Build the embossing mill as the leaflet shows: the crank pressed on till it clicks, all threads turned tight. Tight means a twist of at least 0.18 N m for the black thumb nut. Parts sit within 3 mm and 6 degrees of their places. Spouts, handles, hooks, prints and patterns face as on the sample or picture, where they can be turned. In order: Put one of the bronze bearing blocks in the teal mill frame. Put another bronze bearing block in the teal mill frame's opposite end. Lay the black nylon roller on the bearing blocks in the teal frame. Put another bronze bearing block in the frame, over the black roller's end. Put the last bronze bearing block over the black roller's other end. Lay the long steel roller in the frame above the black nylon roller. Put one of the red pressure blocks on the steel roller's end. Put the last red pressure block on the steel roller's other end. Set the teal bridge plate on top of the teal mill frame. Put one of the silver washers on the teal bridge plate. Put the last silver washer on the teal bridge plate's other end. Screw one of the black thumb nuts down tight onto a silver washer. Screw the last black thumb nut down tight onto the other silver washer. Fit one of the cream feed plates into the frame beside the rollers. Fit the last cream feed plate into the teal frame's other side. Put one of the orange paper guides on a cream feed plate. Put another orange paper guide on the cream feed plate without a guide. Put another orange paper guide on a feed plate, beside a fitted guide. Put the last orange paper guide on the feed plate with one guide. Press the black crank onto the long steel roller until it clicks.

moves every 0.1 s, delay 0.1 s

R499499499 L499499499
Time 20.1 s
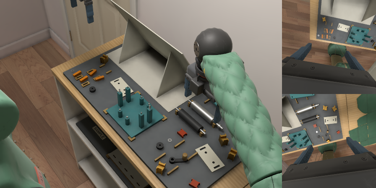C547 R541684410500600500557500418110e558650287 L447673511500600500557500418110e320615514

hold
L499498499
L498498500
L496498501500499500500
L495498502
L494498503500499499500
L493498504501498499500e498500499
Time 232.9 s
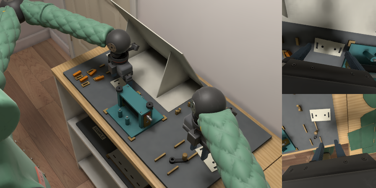C547 R541717394500600500561500421034e558669270 L478748498500600500554500416110e367698557

hold
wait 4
L499503500
L499507500
L499509500
L500507499e505502500
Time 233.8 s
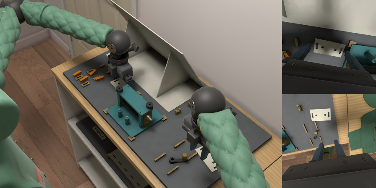C547 R540717394500600500561500421034e558669270 L478750498500600500554500416110e367698557

L500504499e504499500
L499501499e503499500
Le503503500
hold
hold
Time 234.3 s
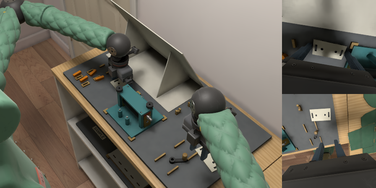C547 R540717394500600500561500421034e558670270 L478752498500600500554500416110e367698557

L499500500
L500499500500500500460
L500499499500500500460
L499499499500500500460
L499499499500500500460
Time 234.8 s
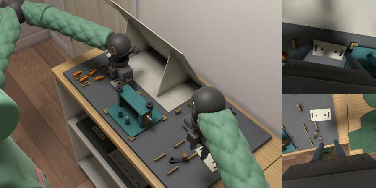C547 R540717394500600500561500421034e558669270 L479753498500600500554500416100e367698557

L499498500500500500490
L499498500500500500490
L499499500500500500490
L499499499
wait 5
L500489499
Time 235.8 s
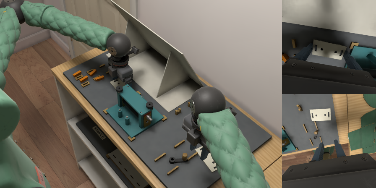C547 R540717394500600500561500421034e558669270 L478753498500600500554500416099e367698557

L500478499
L499465500
L499457500
L499450498e506480499
L500449493
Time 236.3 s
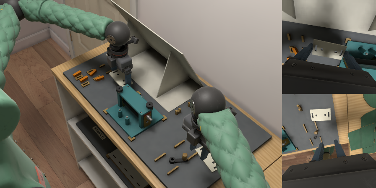C547 R540717394500600500561500421034e558669270 L478738498500600500554500416099e367694557

L499455480499499501500
L499468465499498502500
L502481454499498503500
L508491451498498503500e544489495
L523495458497498503500e552491493
